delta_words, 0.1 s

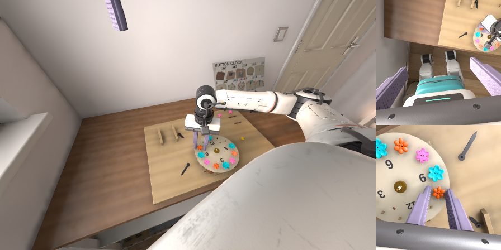R 57 473 345, 0 100 0, -98 0 20, 31. L -138 12 152, 0 100 0, 80 0 60, 128. Base. Camera 542, 0 70 72, 100 0 0

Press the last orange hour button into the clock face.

R right 1 up 12 away 3 cw 1 open 6 L right 0 B500500500
